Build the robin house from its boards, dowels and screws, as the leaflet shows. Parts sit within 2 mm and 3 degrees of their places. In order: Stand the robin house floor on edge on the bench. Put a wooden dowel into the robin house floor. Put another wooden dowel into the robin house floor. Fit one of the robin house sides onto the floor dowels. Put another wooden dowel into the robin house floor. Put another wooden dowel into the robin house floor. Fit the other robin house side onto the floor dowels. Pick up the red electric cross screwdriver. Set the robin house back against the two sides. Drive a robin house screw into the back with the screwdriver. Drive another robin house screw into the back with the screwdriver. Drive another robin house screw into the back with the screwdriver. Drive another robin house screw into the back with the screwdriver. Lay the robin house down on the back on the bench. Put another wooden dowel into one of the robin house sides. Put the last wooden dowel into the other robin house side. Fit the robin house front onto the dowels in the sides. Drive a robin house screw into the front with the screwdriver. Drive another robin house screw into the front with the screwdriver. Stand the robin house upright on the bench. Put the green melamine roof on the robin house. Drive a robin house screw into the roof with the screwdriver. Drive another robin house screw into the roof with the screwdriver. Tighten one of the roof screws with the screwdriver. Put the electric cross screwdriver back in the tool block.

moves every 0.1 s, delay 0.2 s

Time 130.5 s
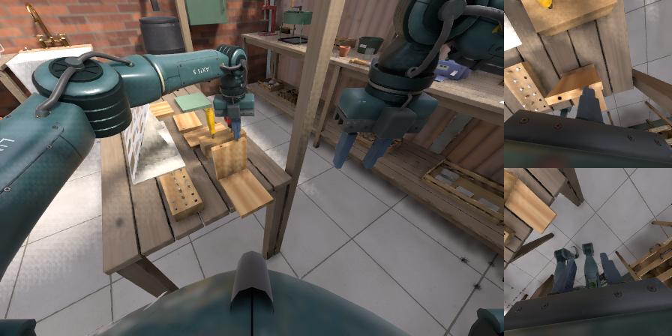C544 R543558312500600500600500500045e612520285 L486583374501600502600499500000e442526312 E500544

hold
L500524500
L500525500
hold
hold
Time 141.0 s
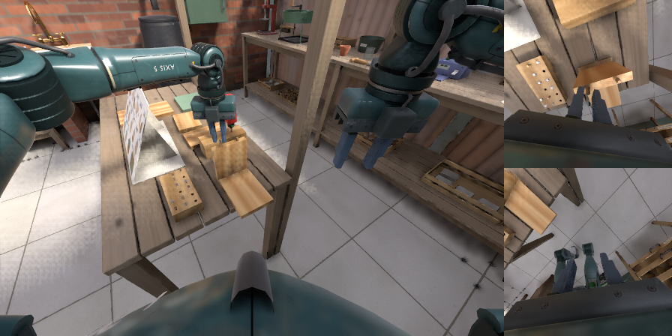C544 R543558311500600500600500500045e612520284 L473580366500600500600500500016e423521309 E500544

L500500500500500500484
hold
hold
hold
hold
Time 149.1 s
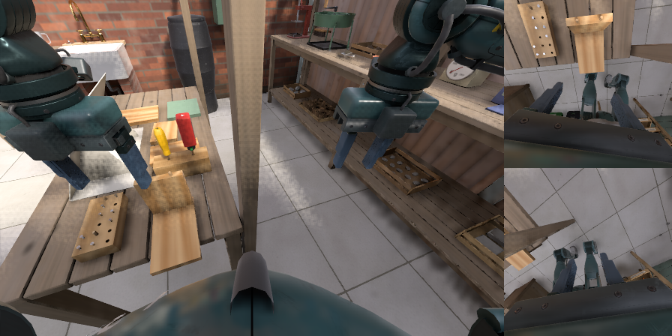C544 R543558311500600500600500500045e612520284 L443553298500600500600500500090e375511267 E500544

B499477531
B499476533
B500474536
B500473537
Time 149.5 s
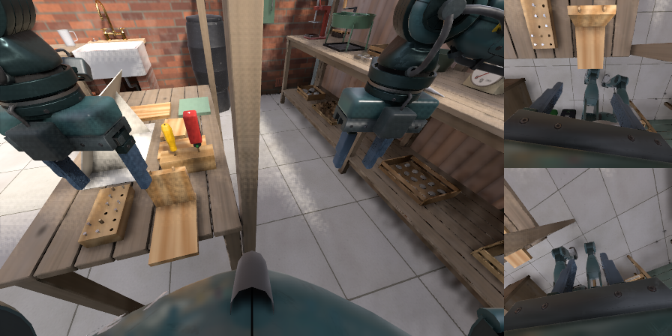C544 R543558311500600500600500500045e612520284 L443553298500600500600500500090e375511267 E500544

B500471539
B500470540
B500469543
B500468544
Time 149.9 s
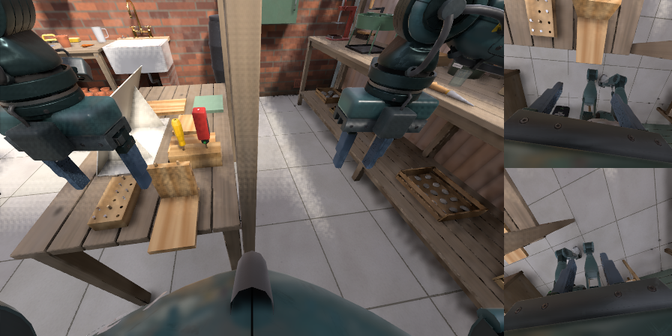C544 R543558311500600500600500500045e611520284 L443553298500600500600500500090e375511267 E500544

B499467545
B500465547
B500464549
B500463550
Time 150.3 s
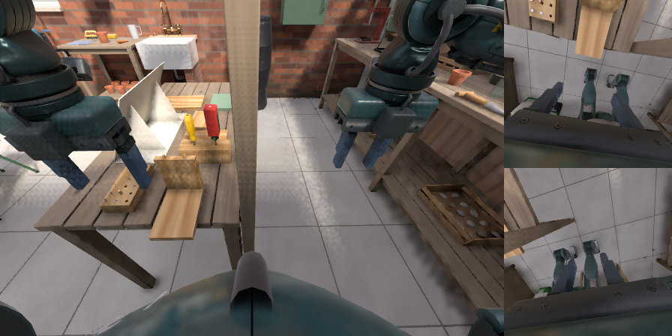C544 R543558311500600500600500500045e612520284 L443553298500600500600500500090e375511267 E500544

B500463551
B500463551
B500462552
B500460555
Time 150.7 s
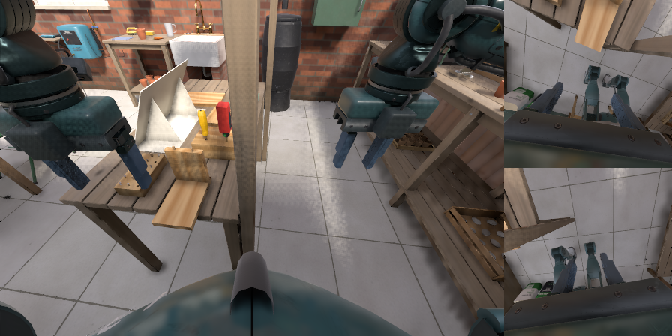C544 R543558311500600500600500500045e611520284 L443553298500600500600500500090e375511267 E500544

B500459555
B500459556
B500459556
B501459557
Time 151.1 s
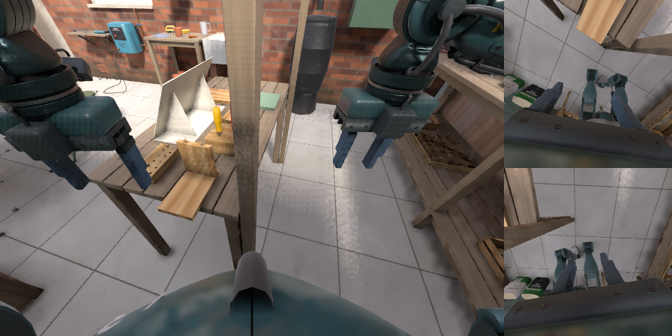C544 R543558311500600500600500500045e611520284 L443553298500600500600500500090e375511267 E500544

B501458556
B500457558
B500458557
B500458558
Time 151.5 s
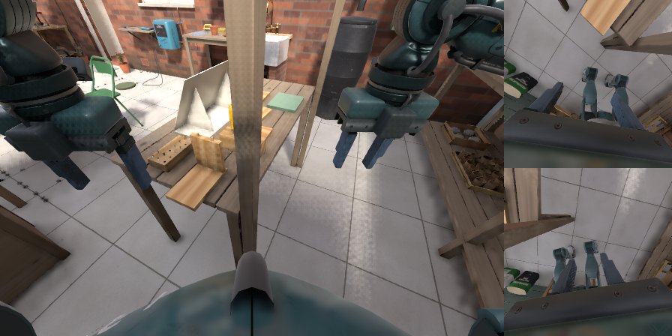C544 R543558311500600500600500500045e612520284 L443553298500600500600500500090e375511267 E500544

B500457558
B500458557
B501458557
B501458558
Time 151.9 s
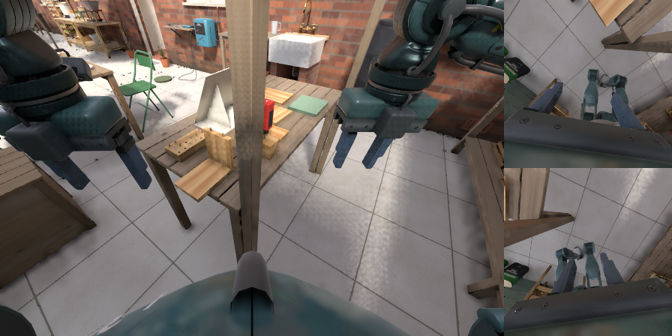C544 R543558311500600500600500500045e612520284 L443553298500600500600500500090e375511267 E500544

B500459557
B500459556
B500459555
B500460554
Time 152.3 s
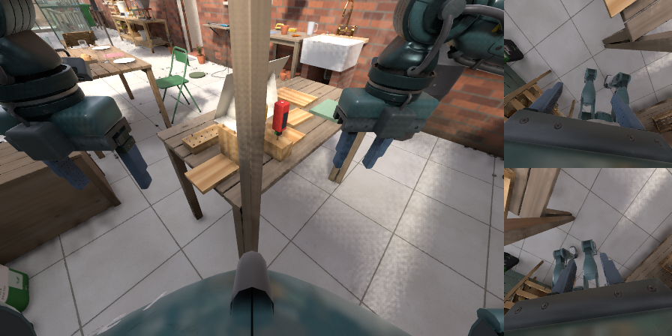C544 R543558311500600500600500500045e611520284 L443553298500600500600500500090e375511267 E500544

B500461553
B500462553
B500462553
B500462552
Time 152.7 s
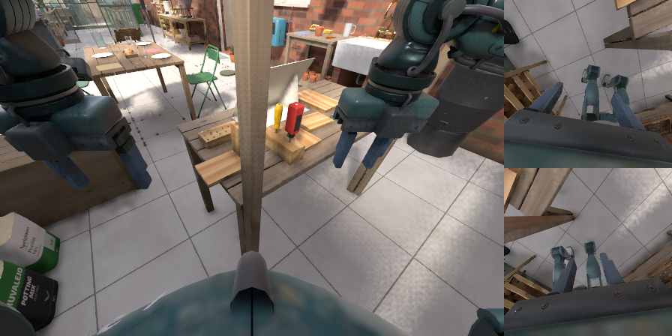C544 R543558311500600500600500500045e611520284 L443553298500600500600500500090e375511267 E500544

B500463550
B500464548
B500465547
B500466546
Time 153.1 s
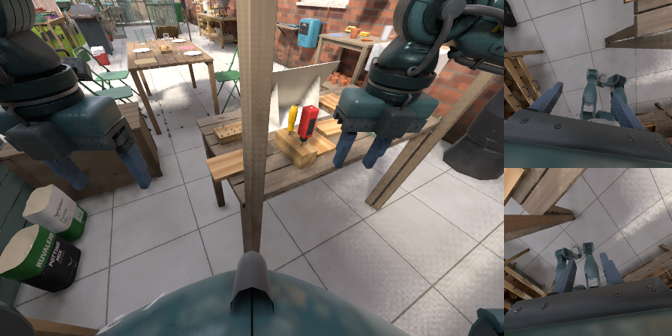C544 R543558311500600500600500500045e611520284 L443553298500600500600500500090e375511267 E500544

B500467545
B500469543
B500470542
B500471539
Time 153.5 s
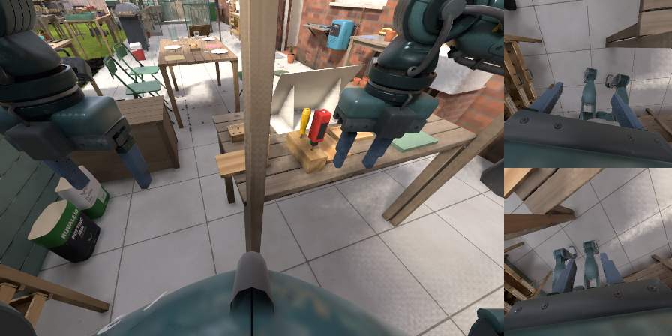C544 R543558311500600500600500500045e611520284 L443553298500600500600500500090e375511267 E500544

B499473537
B499474535
B500475534
B500477532
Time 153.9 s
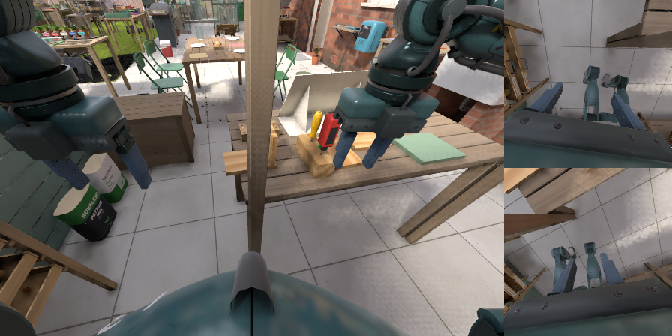C544 R543558311500600500600500500045e611520284 L443553298500600500600500500090e375511267 E500544

B500479529
B499480527
B499481525
B500483523
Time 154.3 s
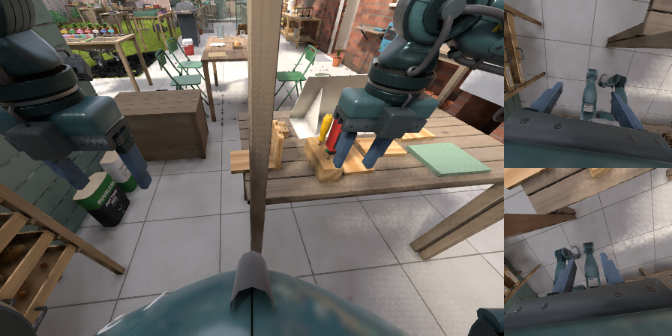C544 R543558311500600500600500500045e611520284 L443553298500600500600500500090e375511267 E500544

B500485521
B500487518
B499488516
B499490514
